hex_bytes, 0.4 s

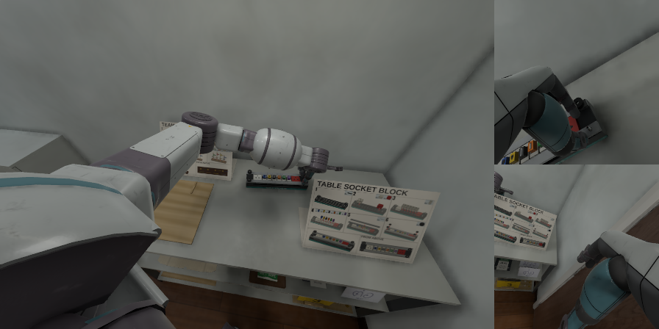R 465 142 -285, 0 100 0, 56 0 83, 119, tips 21 -14 152, 30 130 154, 6 130 154. L 294 653 570, 0 100 -2, -8 -2 -100, 16, tips 21 -32 153, 23 -81 155, 9 -55 92. Base. Head 34 44. Camera 730, 0 70 72, 100 0 0

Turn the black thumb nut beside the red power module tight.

80080080080080080000080080080080080080080080080084866D7F8800800800DD0800800800800800800800800800800800800800800
